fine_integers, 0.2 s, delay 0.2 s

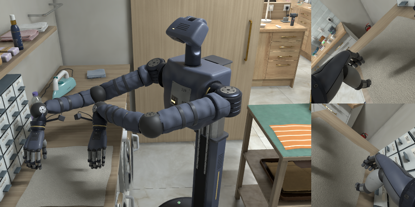R 705 -238 973, 1 2 -100, 63 77 2, 56, tips 15 12 124, 21 82 125, 4 82 125, -12 83 122, -28 85 109. L 523 -88 979, 2 3 -100, -67 -74 -3, 56, tips 15 -11 124, 21 -82 125, 4 -82 125, -12 -82 122, -27 -85 109. Base. Camera 940 877 1774, -55 -70 -45, -79 62 -1
70505,-23781,97347,10539,29544,389,5554,1514,1185,12390,2067,8239,12507,414,8239,12520,-1240,8308,12182,-2765,8509,10912,52250,-8842,97861,-29007,11259,-128,5572,1489,-1146,12431,2076,-8198,12547,419,-8238,12525,-1233,-8245,12172,-2731,-8458,10907,0,0,0

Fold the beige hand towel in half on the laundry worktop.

71025,-23631,96763,9713,29804,347,5562,1525,1158,12392,2064,8241,12504,413,8244,12518,-1243,8294,12180,-2783,8577,10871,52076,-9932,96837,-29220,10890,-134,5567,1498,-1125,12430,2073,-8215,12548,424,-8280,12527,-1230,-8262,12174,-2714,-8393,10902,4,-1,-3
